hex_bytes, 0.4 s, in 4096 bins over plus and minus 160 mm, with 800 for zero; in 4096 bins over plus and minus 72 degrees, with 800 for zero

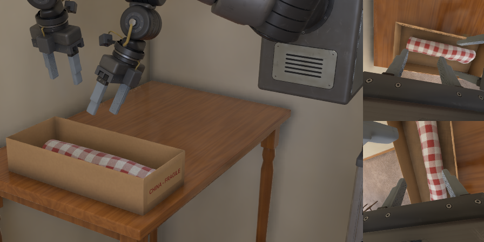R -160 461 1244, -39 92 -8, 49 28 83, 74. L -253 402 1292, 12 97 20, 85 0 -53, 61. Base. Camera 628, 1 36 93, 100 -3 0

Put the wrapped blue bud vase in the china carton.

done
